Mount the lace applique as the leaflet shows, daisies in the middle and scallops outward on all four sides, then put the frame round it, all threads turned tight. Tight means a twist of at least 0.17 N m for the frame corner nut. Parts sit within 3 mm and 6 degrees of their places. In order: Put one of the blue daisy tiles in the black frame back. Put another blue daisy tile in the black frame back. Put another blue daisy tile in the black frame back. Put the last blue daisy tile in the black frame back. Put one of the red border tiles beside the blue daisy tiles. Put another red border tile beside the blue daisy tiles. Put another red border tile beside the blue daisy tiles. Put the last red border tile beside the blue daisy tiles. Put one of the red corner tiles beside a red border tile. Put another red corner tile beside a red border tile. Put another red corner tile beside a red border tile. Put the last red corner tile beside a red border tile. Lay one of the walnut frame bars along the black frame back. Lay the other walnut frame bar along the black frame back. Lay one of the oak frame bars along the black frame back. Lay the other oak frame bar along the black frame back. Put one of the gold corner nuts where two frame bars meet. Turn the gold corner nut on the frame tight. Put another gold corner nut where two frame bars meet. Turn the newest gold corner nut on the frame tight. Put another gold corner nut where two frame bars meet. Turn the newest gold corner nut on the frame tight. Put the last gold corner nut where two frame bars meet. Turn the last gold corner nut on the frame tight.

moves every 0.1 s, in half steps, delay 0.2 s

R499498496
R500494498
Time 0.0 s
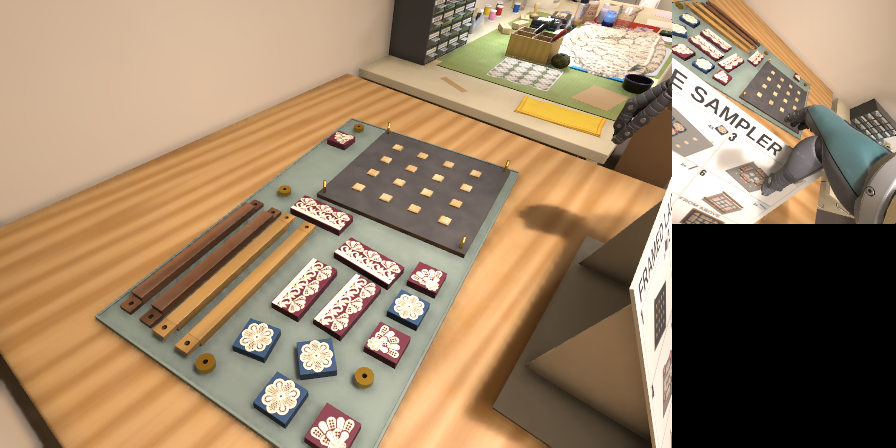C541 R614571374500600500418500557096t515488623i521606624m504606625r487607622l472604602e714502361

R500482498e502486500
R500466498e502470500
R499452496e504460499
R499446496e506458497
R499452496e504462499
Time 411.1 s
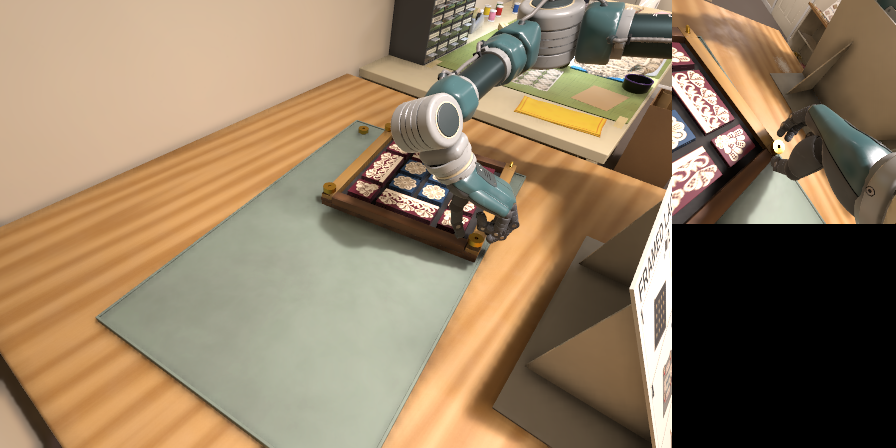C541 R559613376504600500599496490032t515523624i524571625m506571625r490541566l478539559e587551430

R502518498i500495500
R502514498t500504500i500494500m500495500
Rt500504500i500494500m499500500
Rt500504500i499499500m500501500
Rt500504500i499500499
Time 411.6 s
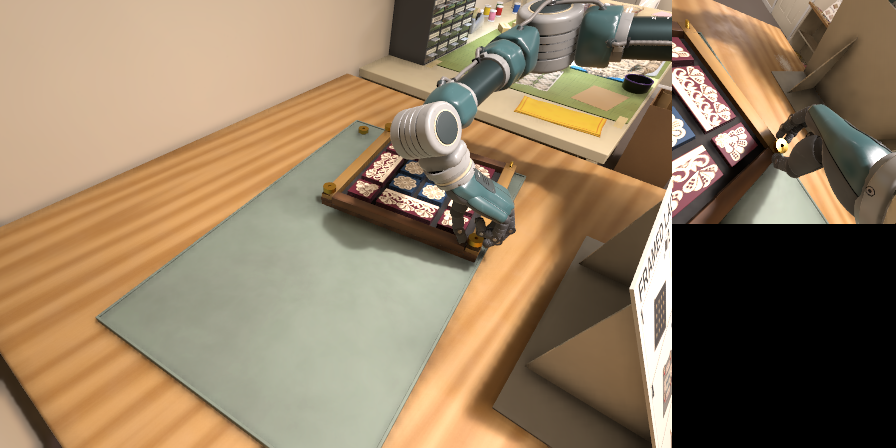C541 R559615376505600499599495490021t515529624i524565626m506566625r490541566l478539559e587553430

R500500498500506500500t500502499i499495498m500497499
R500500498500514500500t501507498i499491498m500494499r500500498l501500499
R500500498500530500500t501512496i499488497m500492497r500500497l501500497
R500498498500548502500e522500529
R500500500500574502500r500500497l501501497
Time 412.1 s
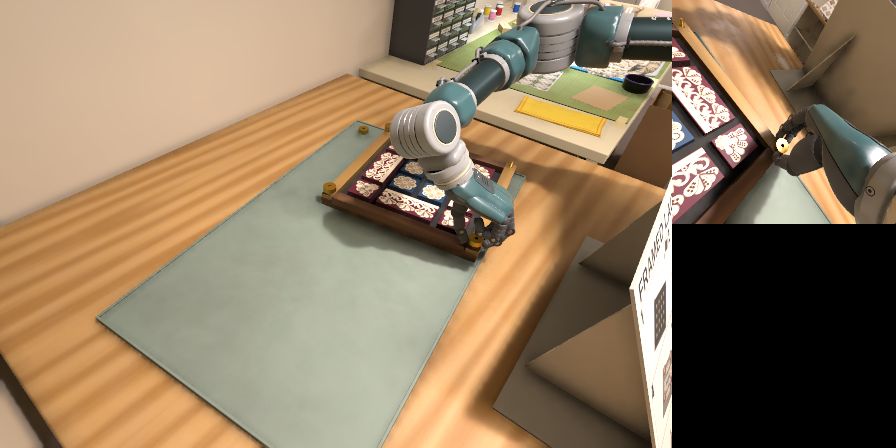C541 R559616376505600499598495483018t515532624i524564626m506565625r490541565l479539558e588553432

R500498500500596500500i498491498r500500497
R500498500500606500500t502511497l500500498e572504571
R500500498500610500500r500501497l500500498
R500500498500610502500
R500500498498608502500r500501497l500501498e585490559
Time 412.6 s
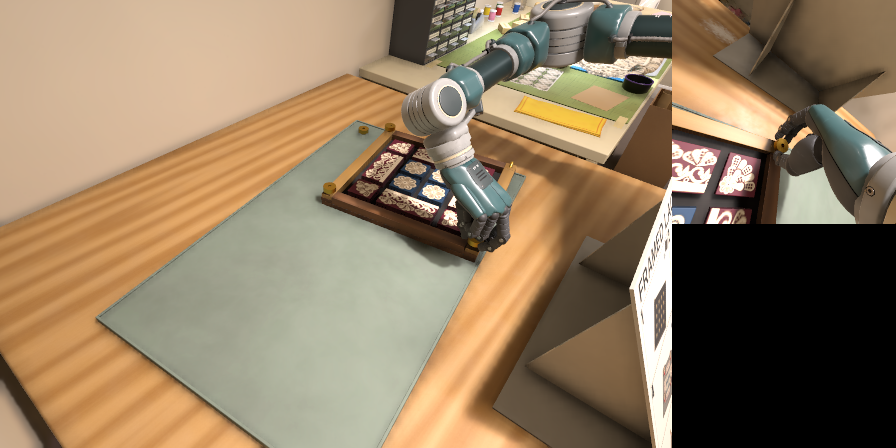C541 R559616376503600497558496419016t515533624i525563626m507565625r490541560l479540554e603554447

R498498498498600502500
R498500500500590502500e555468535
R498500500500582502500m499494498r500501499l500501499
R500500498500576502500
R500500498500570500500e534518514
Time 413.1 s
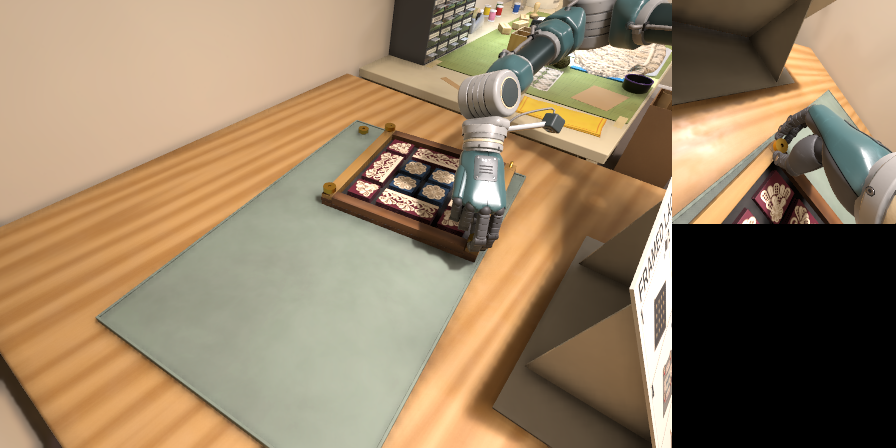C541 R560616376499600497472497404016t516532624i525563626m507565625r490542557l478541552e620549459

R500500498500570500500e537562505
R502502498500580502500e537596493
R502502498502586502500e526606480
R500500500500562502500
R498500500500528502500
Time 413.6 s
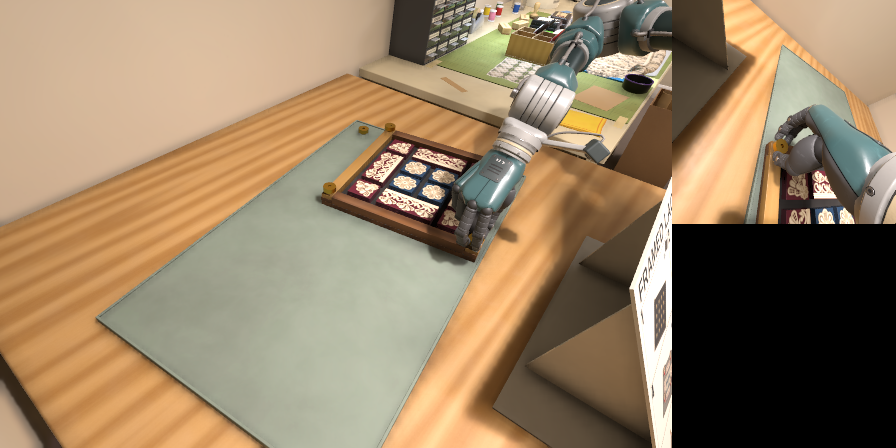C541 R560615375497600497418496444016t515532624i525562626m506564624r490543556l478542551e627565458

hold
Rt502513496m500496499
Rt502511497i498494498m500497499
R498498500502492500500t501505499i499497499m500499500
R498494500502482500500t500499500i500501500m500500499
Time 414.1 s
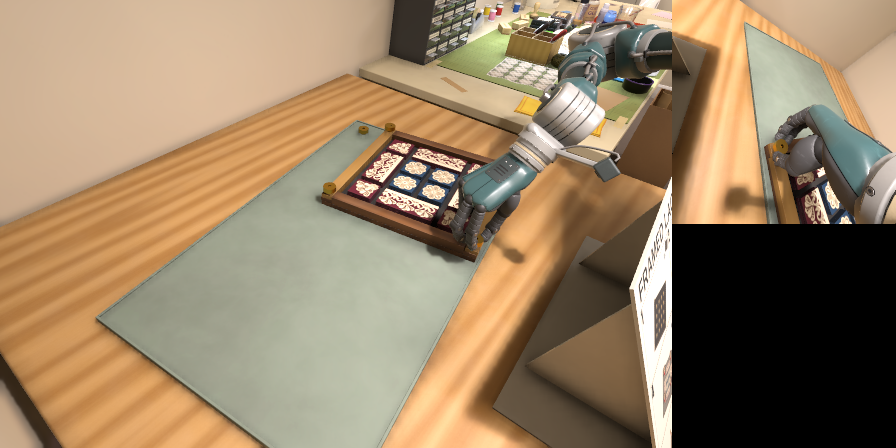C541 R560615375496600498408495461016t515531624i525562626m506564625r490543556l478542551e628568457

R500488500500460500500m500501500
R500484500500436500500t499499500i500501500m500502500e500446518
R500482498500424500500t499499499i500502499m500503500e490442513
R500486498498422502500t500496500i500504499m500505500
R498492498498422502500t500494500i499507500m500505501r500499504l500500503
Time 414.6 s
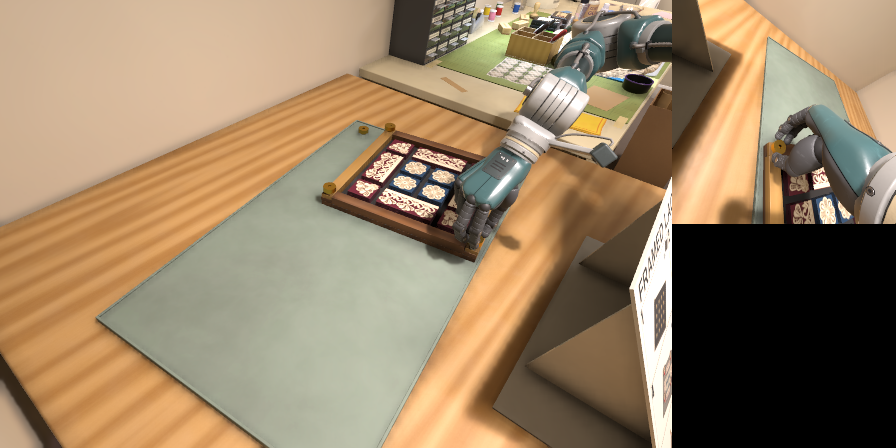C541 R560614375497600498423496437020t515529625i525565626m506565625r490543556l478542551e628562459

R498496498498422500500i499505500m500503500l501498505
R497498496500412500500m500501500l501497504
R499500496500400500500r500498504l500498504
R499498494500392500500l500499504
R499498496500388500500r500499503l500500503e413506441
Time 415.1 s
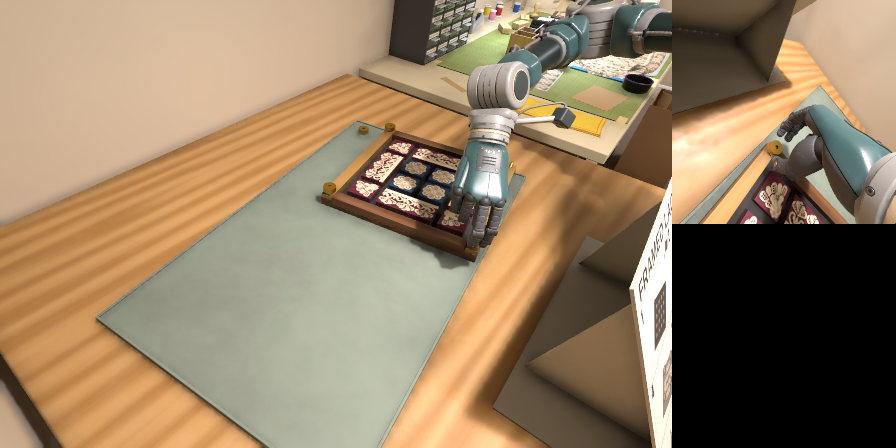C541 R559612376499600496486496401032t515523624i524571625m506570625r490541560l479540555e619557457

R499498496500386500500r500500502
R499500496500384500500r500500502e412480427
R501500496502384500500
R501500496502386502500e428464427
R502500498502418502500e451460450
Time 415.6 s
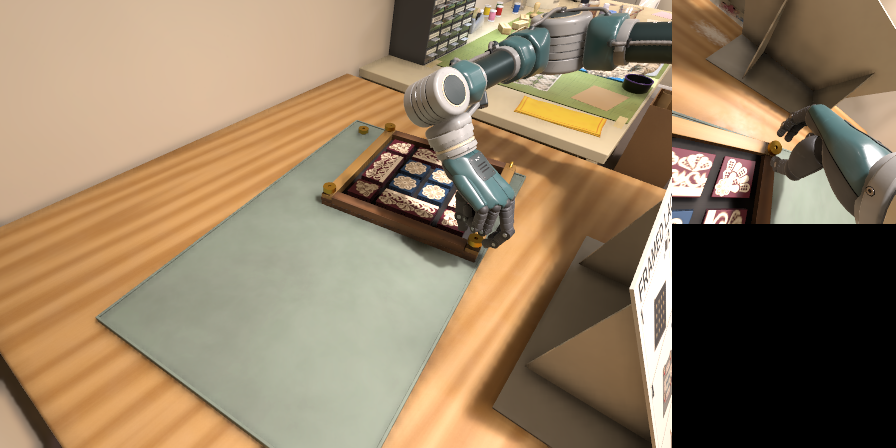C541 R559612375503600496578495437032t515523624i524571625m506571625r490540565l478539559e597558441

R500498500502464500500
R500500502502492500500
hold
hold
hold
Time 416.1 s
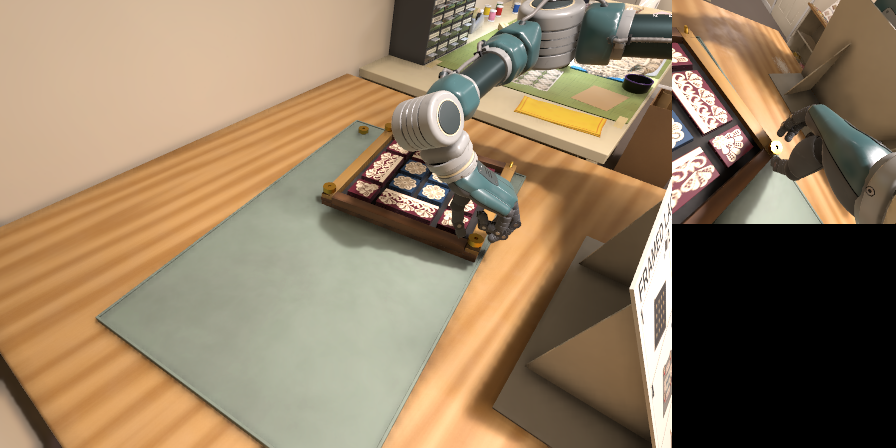C541 R559612375504600499599496491032t515523624i524571625m506571625r490540566l478539559e587551430

R502514500t500504500i500496500m500497500
R502526502t500505500i500495500m500496500
R502520502i500495500m500496500
Rt500504500i500495500m500496500
Rt500504500i500495500m500496500
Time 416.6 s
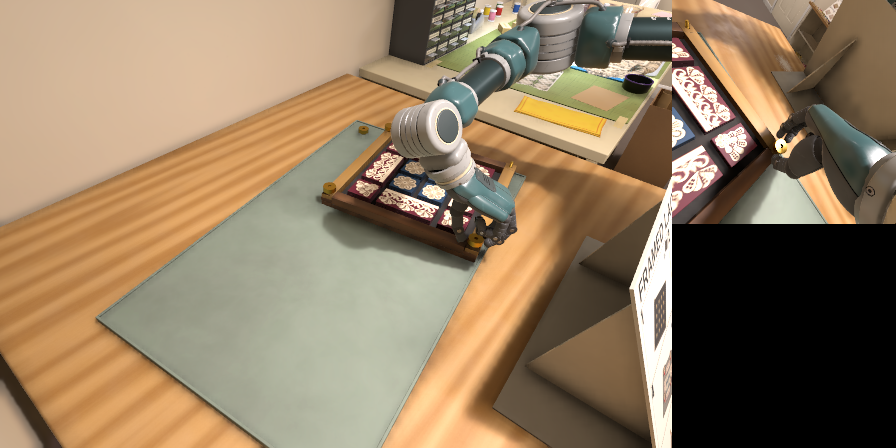C541 R559616376504600499599496490024t515527624i524566625m506567625r490540566l478539559e587553430

Rt500504500i499500500m500501500
R500500498500506500500t500501500i500501500
R498500498500514500500t500504499i499496499m500497499r500501500
R500500500500530500500t501509497i499491498m500494498r500501498l501501498
R502500500500548500500t501513496i499490498m500492498r500500497e522502529
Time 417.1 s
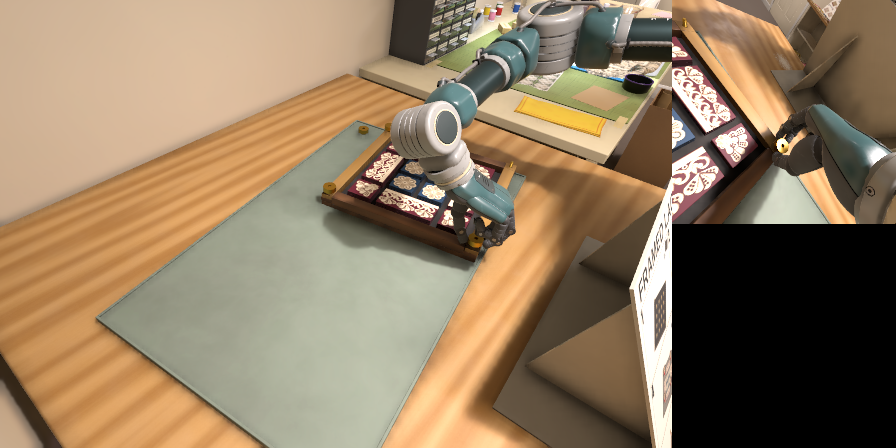C541 R559616376504600499599495486020t515531624i524565626m506567625r490540566l478539559e588554431

R502500500500574500500r500500497l501500497
R500498498500596502500i499493498r500500497l500500498
R500498498500606502500r500500497l500500498e572506569
R500500498500608500500r500500497l500500498
R500500498500610500500r500500497l500501498e583494566
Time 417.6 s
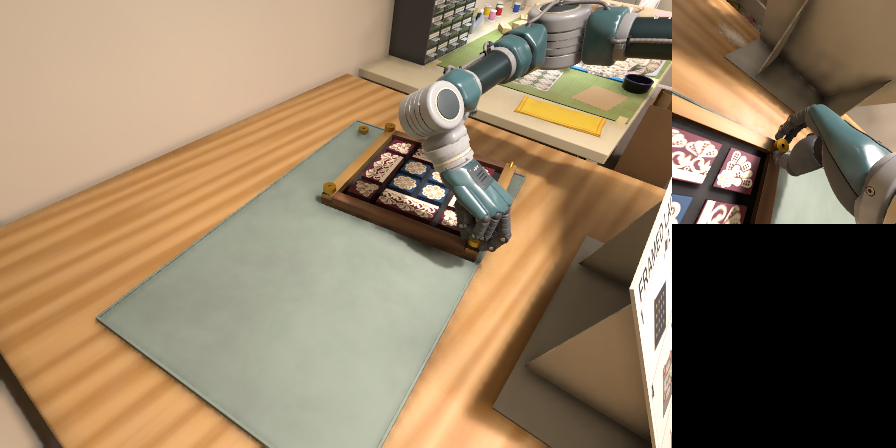C541 R559616376503600497566496425016t515533624i525563626m506566625r490540561l479540556e600555444

R500500498500608502500
R500500498500598502500r500501498l500501498
R498500498500590502500
R498500498500584502500
R500500498500576502500r499501499l500501498
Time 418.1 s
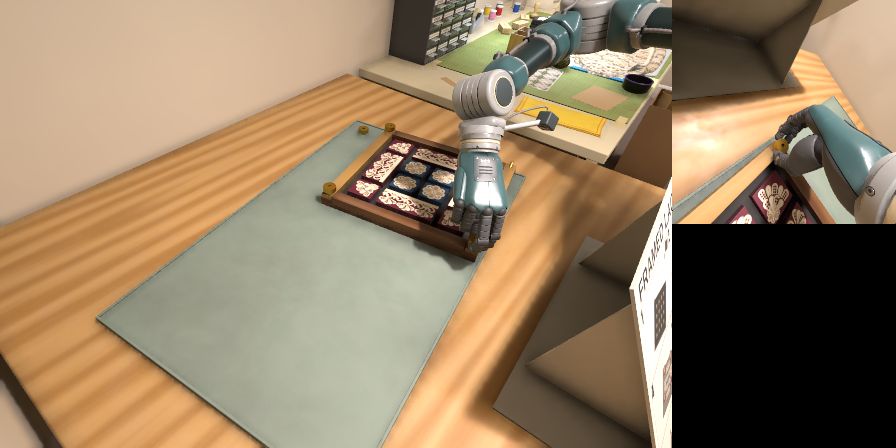C541 R560616376500600497479497402016t516533624i525563626m506565625r491541558l478541552e619553457

R500500498500572502500e538526511
R501500496500576502500e540570501
R501502496500584502500r500501499e534598485
R500502498502582502500e517590478
R500500498502554502500
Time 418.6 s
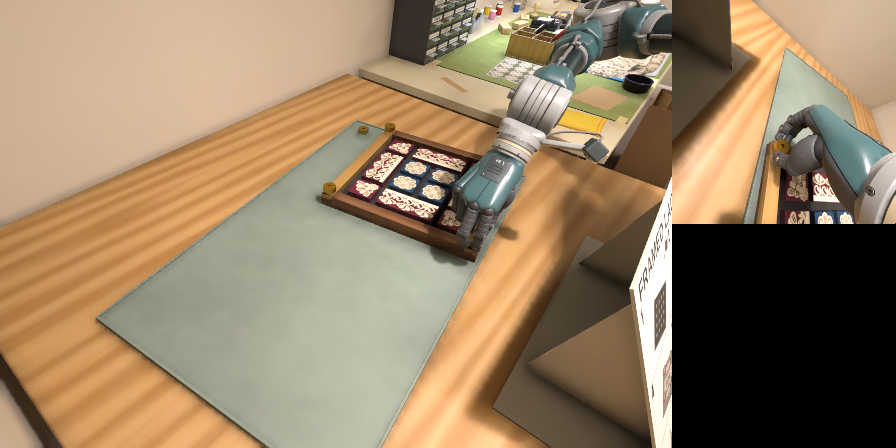C541 R560616375497600497420496440016t515532624i524562625m506564625r490542556l478542551e628563459

R498500500500522502500
hold
R500500500502500500500
hold
hold
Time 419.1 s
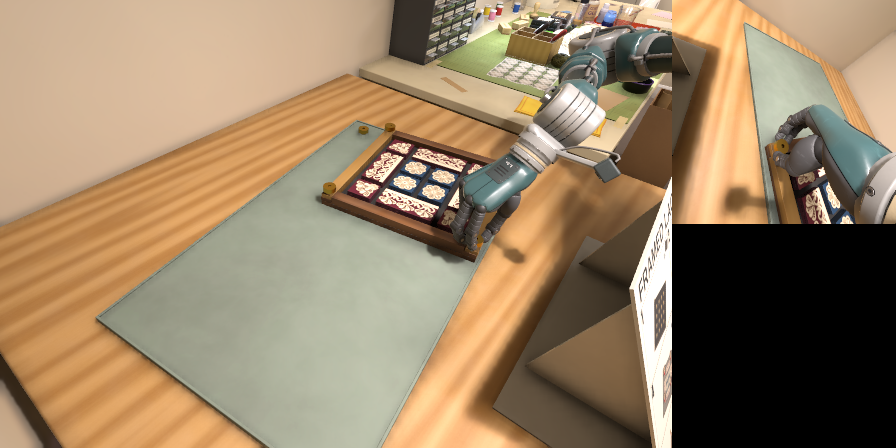C541 R560615375496600498408495461016t515532624i524562625m506564625r490542556l478542551e628570456

R500496500500490502500t502509497i499496498m500495498
R500492500502476500500t501503499i500498499m500498499
R500488500502452500500t500499500i500501500m500501500
R500480500500432500500t499499500m500501500e496440519
R498478500498422502500t499498500i500501500m500502500e488440514
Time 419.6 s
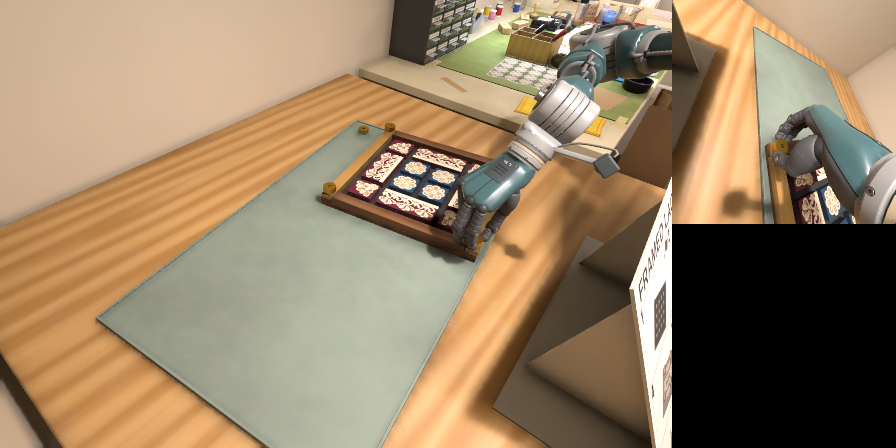C541 R560615375497600498416496445019t516531624i525564625m506565625r490542556l478542551e628567458

R496486501498420502500t499498500i500501500m500502500
R498494498500420500500t499494500i500507500m500505500r500500503l500498503
R498498498500418500500i499506500m500503500r500499504
R497498496498408500500t500496500m500502500r500497504l501498506
R499498496498398500500r500499505l500500504
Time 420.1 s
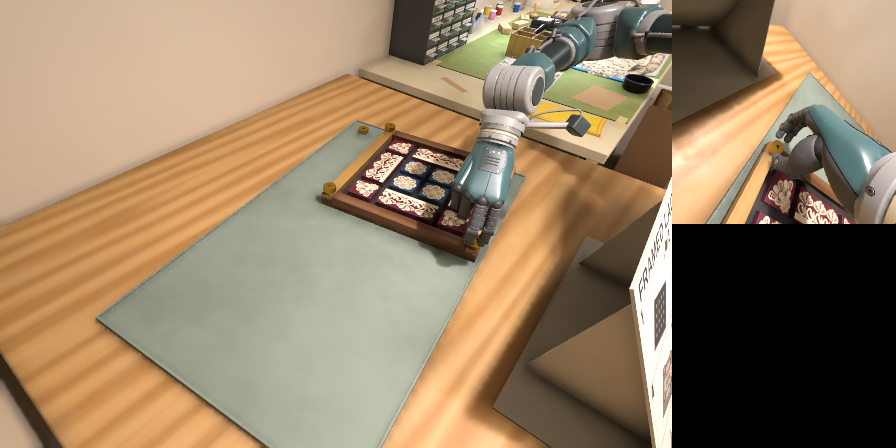C541 R560612376499600497467496406027t515526624i525568625m506569625r490542558l478541552e624558459

R499498496500390500500l500500502
R499498496500386500500r500500504l500500502e409498437
R499500496500384500500r500500502e408484431
R500500498502384500500r500500502e414478427
R500500498502384502500l501500501e422474426
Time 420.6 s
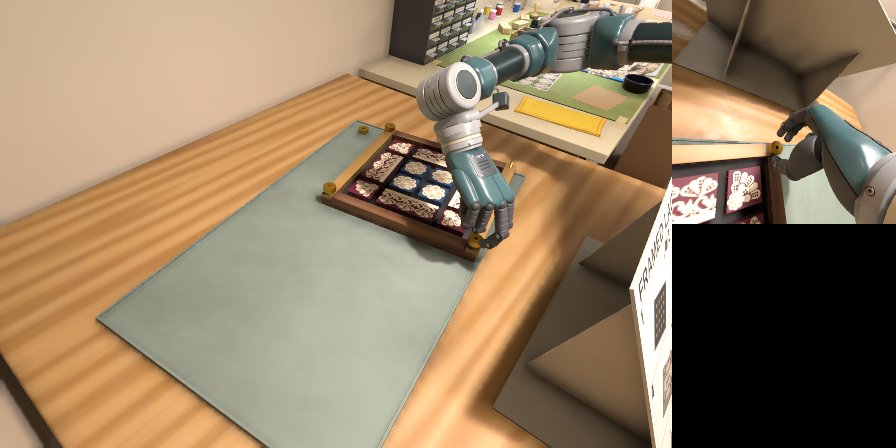C541 R559612375503600496568495427031t515524624i524570625m506570625r490540565l478540558e600559443

R499500496502392502500e430454431
R500500498502432500500e456454455
Rl500499501
hold
hold
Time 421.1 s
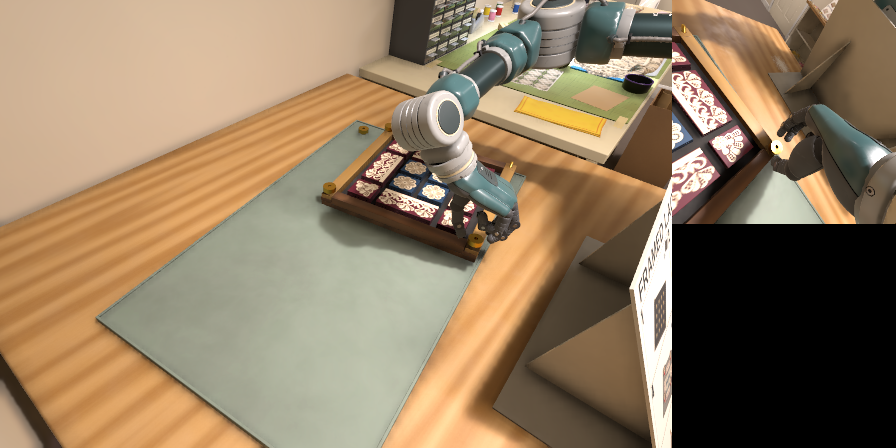C541 R559612375505600499599495490031t515524624i524570625m506570625r490541566l479539559e587550430

hold
hold
R502512498t500504500i500495500m500495500
R502524500
R502520500i500494500m500495500
Rt500503500i500494500m500495500
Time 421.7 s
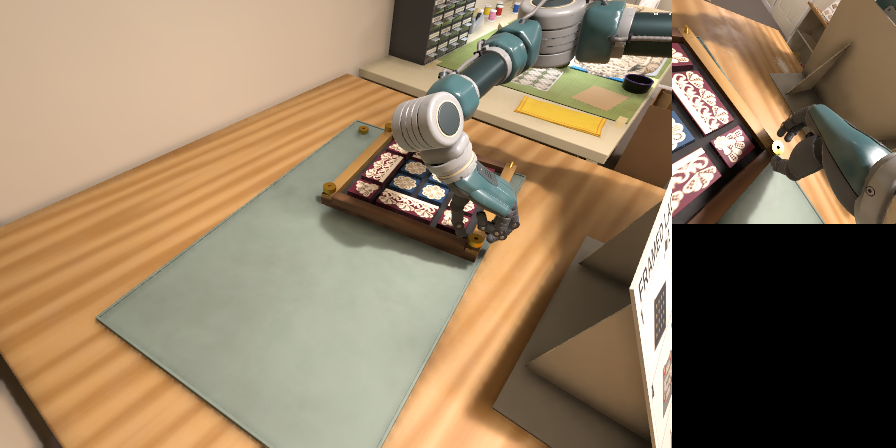C541 R559613376504600499599495490029t515525624i524569626m506569625r490540566l478539560e587551430

Ri500494500m500500499
Rt500503501i500499500m500501500
R498500498500504502500t500504500
R500500498500514502500t500501500i499495499m500498500
R502500498500530500500t500506498i499492498m500495498r500500498l500501498
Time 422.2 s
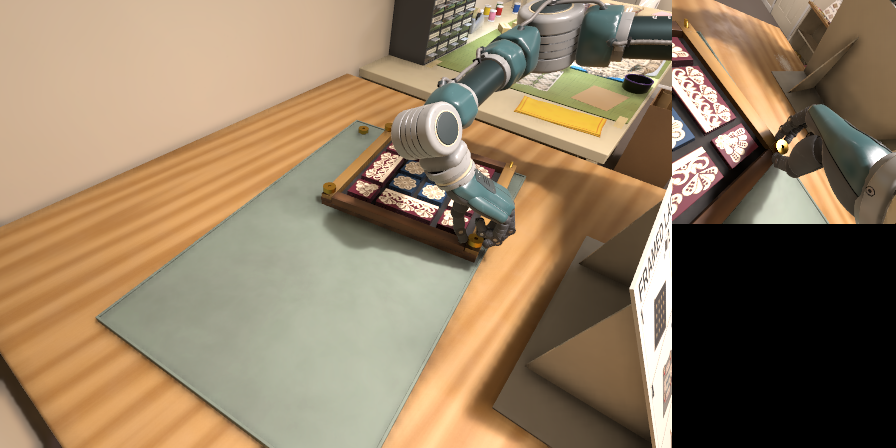C541 R559616376504600499599495490020t515529625i524564626m506566625r490540566l478539560e587553430

R500500498500548500500t501510496i498490497m500493497r500500497l501500497
R500500498500574500500t501512496i498491497m500493497r500500497l501501497e538506545
R500498498500596500500i498491497r500500497l501501497
R500498498500606500500r500500497e572504571
R500498498500608500500r500500497l500500498
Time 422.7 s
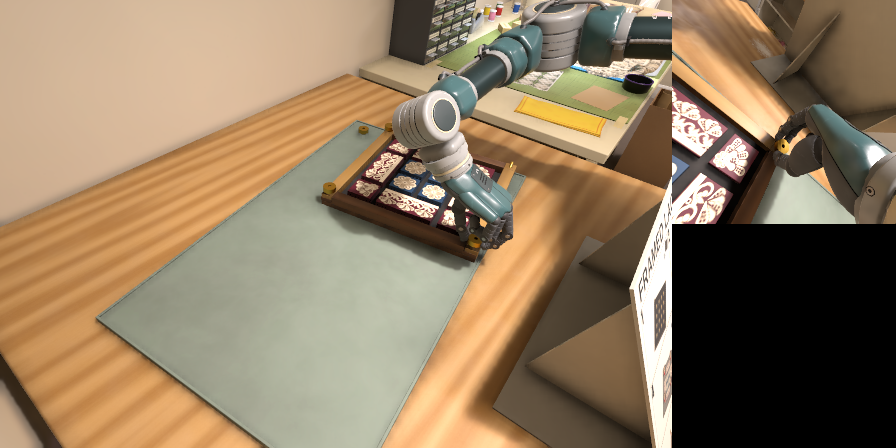C541 R559616376504600498585496447016t515532623i524562626m507565625r490540563l479539556e596554440

R500498498500610502500r500500497l500500498e586496567
R500498498500608502500l500500498
R498498498498598502500r500501497l500501498e573484547
R498498498498588502500e555468535
R498498498500582502500
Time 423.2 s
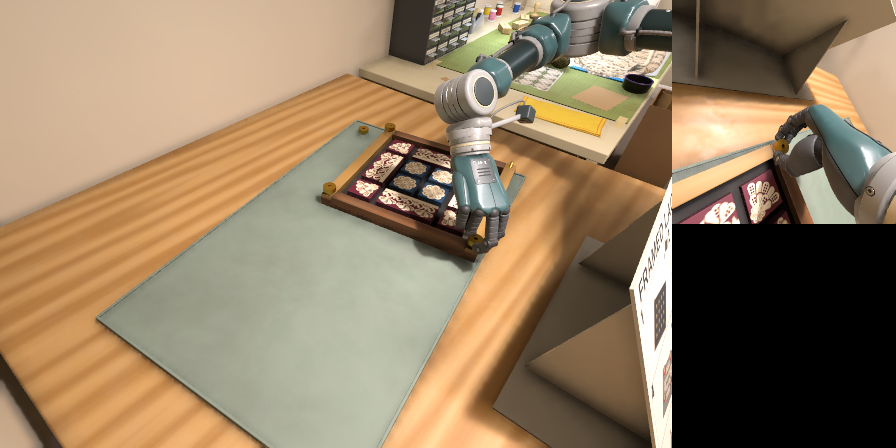C541 R560616376501600497504497400016t515532623i524562626m507565625r490540558l479540553e616553456

R498498498500574502500t501510497r499501499l500501499
R500498498500570502500e534520512
R500500498500570502500e537560505
R502500498500578502500e538592495
R502500498500584500500e526602480
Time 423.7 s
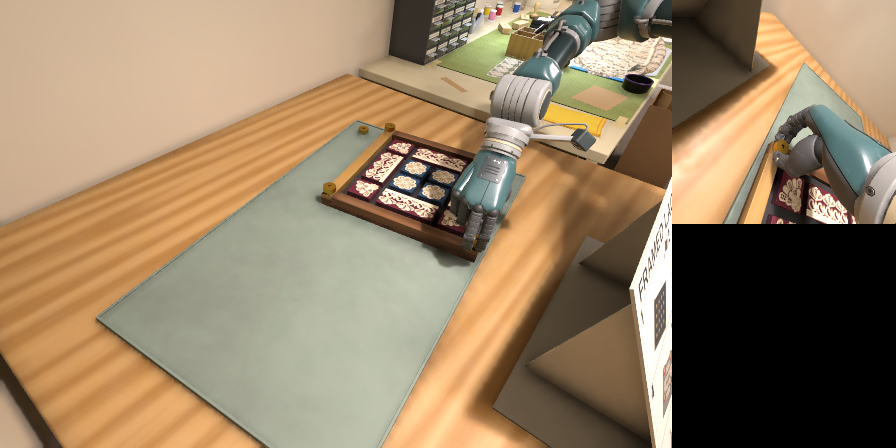C541 R560616375498600497439496421016t515531624i524561625m507564625r490542556l478542551e625554460

R500500500500566502500t501509497i499493498m499495498r500501499
hold
Rt502509498
R500500500500500500500t502511497i498492498m500494498
Rt501511497
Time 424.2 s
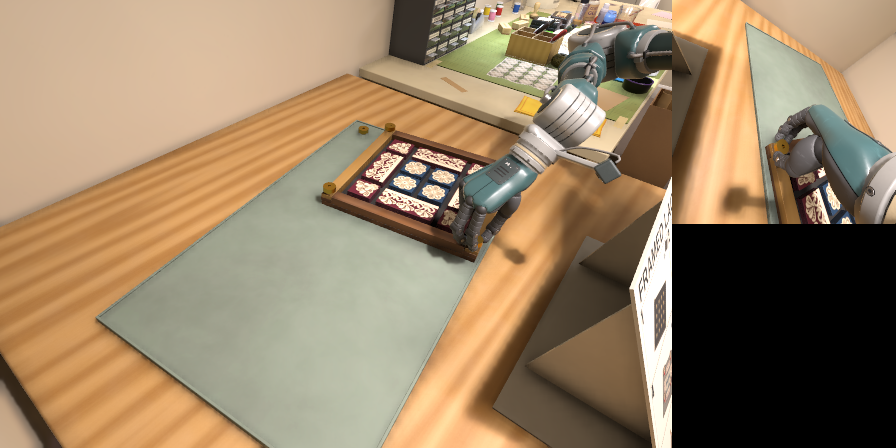C541 R560616375496600498408495461016t515531623i525561626m506564625r490543556l478542551e628569457

Rt501510497m500495498
R500496500502492500500t500504499i499497499m500498499
R500492500502482500500t500499500i500500499m499500500
R500488500502460500500t500499500i500501500m500501500
R500484500500436500500t500499500i500501500m500502500
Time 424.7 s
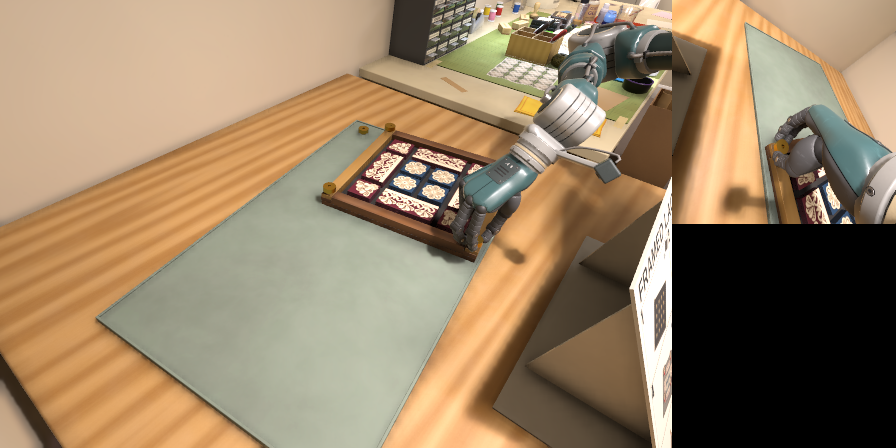C541 R560615375496600498409495458017t516531624i525562626m506565625r490543556l478542551e628567457

R500482500500424500500t500498500i500501500m500503500
R498484500498422500500t500496500i500502499m500504500
R496490499498422500500t499495500i499507499m500504500r500499504l500498504
R496496497498422500500m500502500r500499503l500499503
R497500496500414500500t499497500i499503500r500498506l501498505
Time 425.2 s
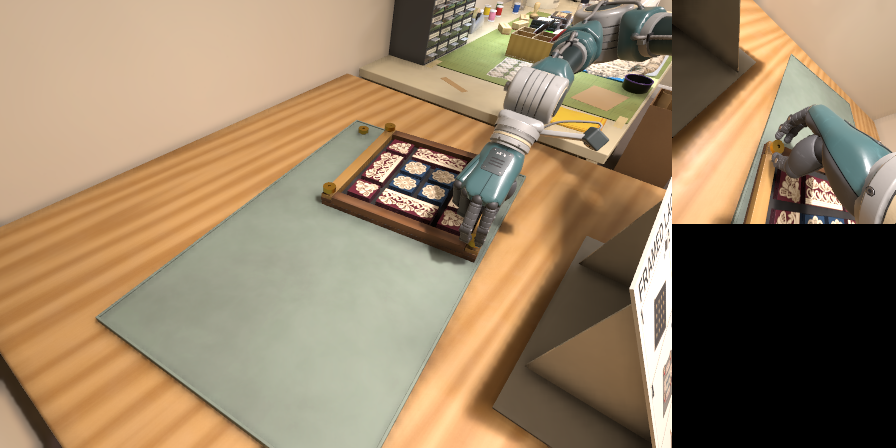C541 R560612376498600497449496414025t516527624i525566625m506569625r490543556l478542551e625558459

R498498498500402500500r500499504l501500503e435506466
R498498498498392500500l500500503
R499498496498388500500r500500502l500500502
R499500496500386500500r500500502e410496433
R499500496502384502500r500500502l501500501e410478427
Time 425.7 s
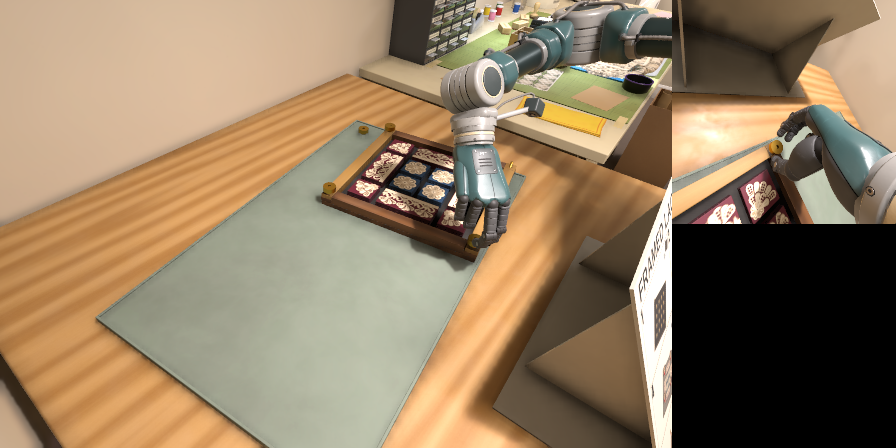C541 R559612376501600496533496406031t515524624i524570625m506570625r490541563l478540557e607560449

R499500496502384502500r500500502l501500501
R500500498502386500500e425468425
R500500498502414500500l500499501e449458448
R500498500502460500500
hold
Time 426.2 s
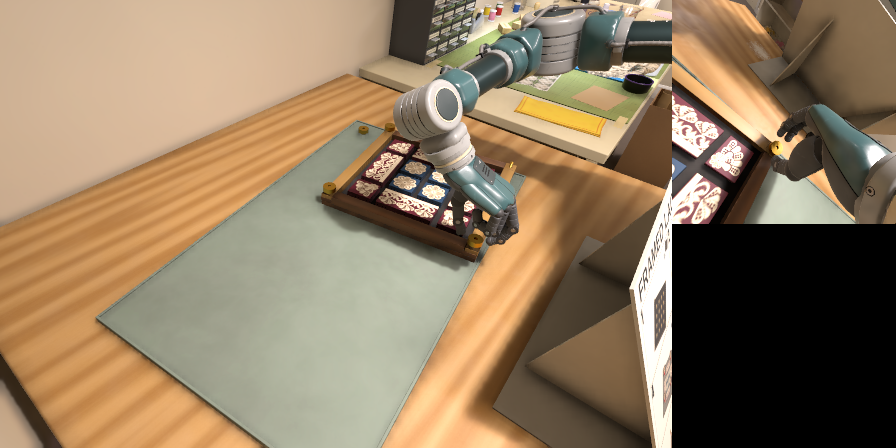C541 R559612375504600498598495481032t515523624i524570625m506570625r490541565l479540559e588552431

R502502500502500502500
R500502498502500502500
R499500496t500499500
R502508498t500503500i500495500m500496500
R502522498
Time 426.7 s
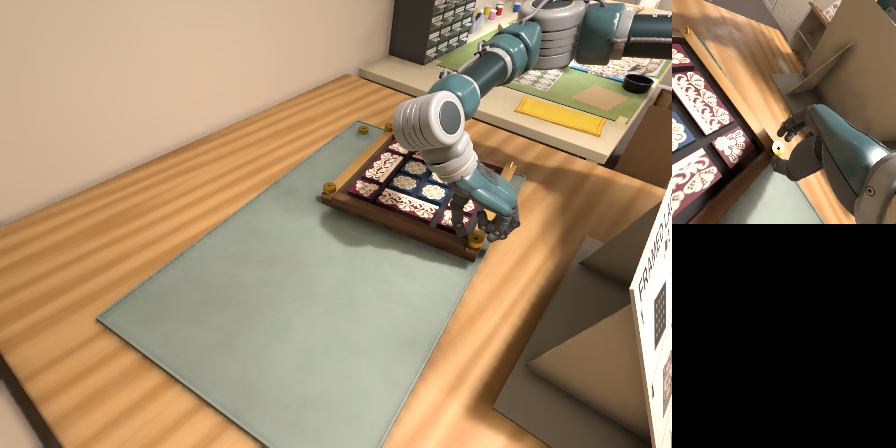C541 R559612376504600499599496490032t515523624i524570625m506570625r490540566l478539560e587552430

R502524500i500495500m500496500
Rt500503500i500495500m500496500
Ri500495500m500501500
Rt500503501i500501500m500501500
R500500498500504500500t500503501i500501500
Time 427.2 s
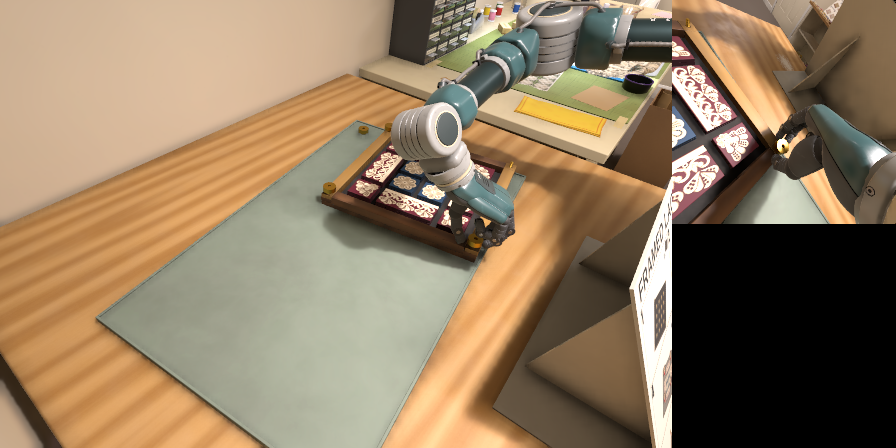C541 R559616376504600500599496490022t515527624i524564626m506566625r490540566l478539560e587554430

R500500498500510500500t500504500
R502500498500522500500t500505500
R502498498500538500500t500505500e517502522
R502498500500564500500t500503499i499496499m500499499
R502500500500588500500t501507497i499494498m500496498r500500499l501501498e552508558
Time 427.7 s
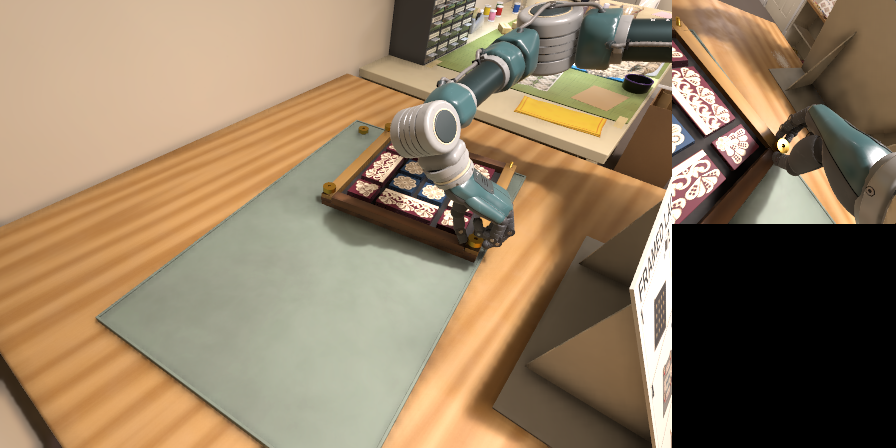C541 R559616376504600499598496478020t515531625i524565626m506567625r490540566l478539560e589554433

R504500499500602500500t501511496i499492498m500494498r500500497
R502498498500606502500t501512496i499493498m500493498l501500497e576500571
R502498498500608502500i498493498r500500497l501500497
R502498498500608500500t502512496r500500497
R500498498498602500500r500500497l500500498e577488550
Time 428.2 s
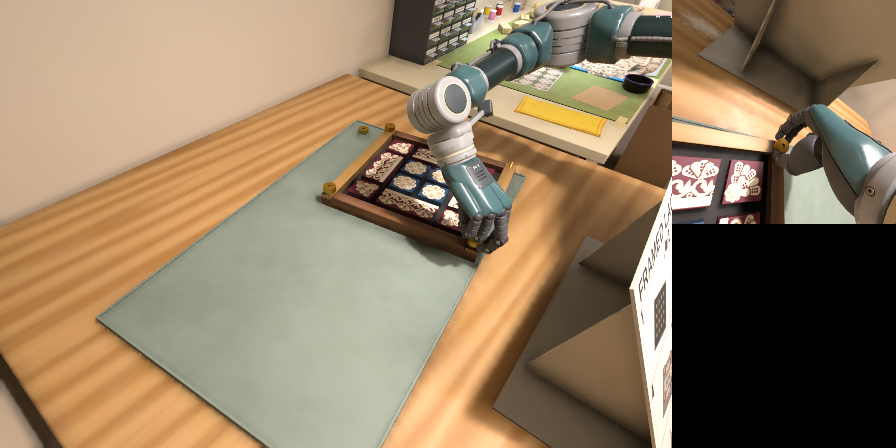C541 R560616376502600497556496417016t515533624i524563625m506566625r490540563l479540557e602555446

R500498498500592502500i499493498r500500497l500500498
R500498498500584502500
R499500496500578502500t500511497r500501497l500501498
R499500496500574502500e536516513
R501500496500574500500e537556503
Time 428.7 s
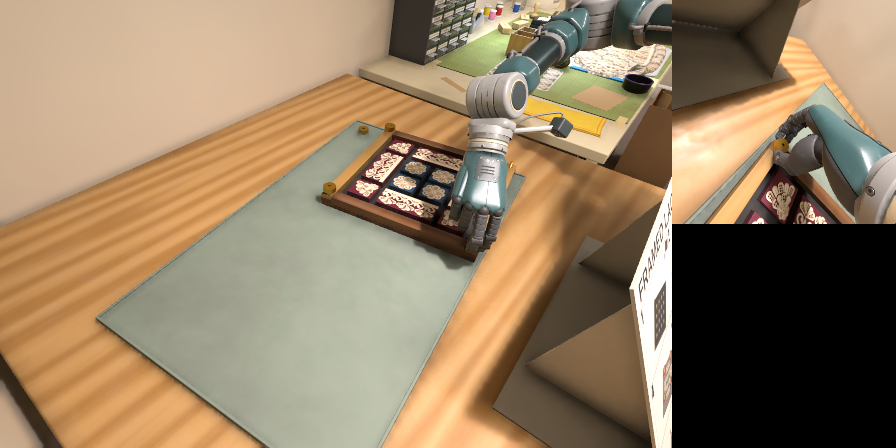C541 R560616376499600496470496405016t516533624i524563625m506566625r490540559l479540554e620552458

R501500496500580500500t500513496m500495499r500501499l500501499e537590491
R501500496502586500500e521596477
R500500498500568502500
R498500498500532502500m500494498r499501499
hold
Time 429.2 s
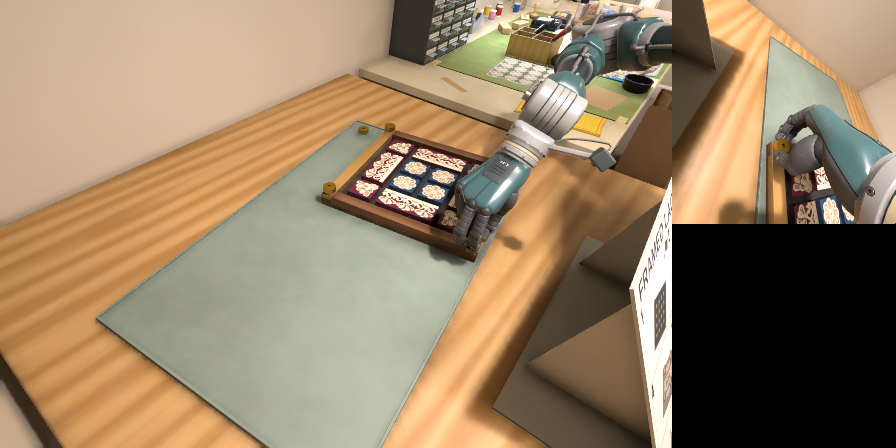C541 R560616375497600498411496454016t514533624i524562625m506566625r490542557l478541551e629570457

hold
R500496500502490500500t501509498i499496499m499496499
R500492500502478500500t500503500i500499500m500499500
R498486500500454500500t500499500i500501500m500501500
R498482500500432500500t499499500m500501500e496442519
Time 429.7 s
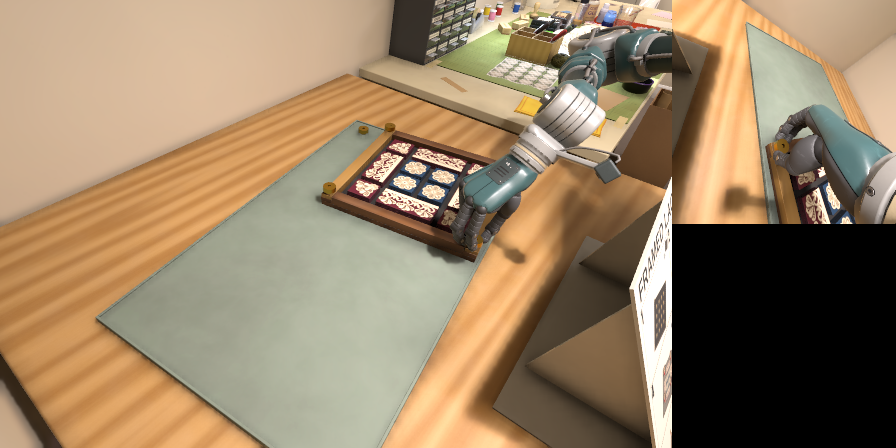C541 R560615375496600498410496457017t515533624i524563625m506566625r490542556l478541551e629569457

R496480501500422500500t499498499i500501499m500502499
R496486499498420500500i500502500m500503500
R496494499498418500500t500493500i500506500m500505500r500499502l500500502
R498498498498416500500m500503500r501497503l500499504
R498498498498408500500m500501500r500499506l500499502
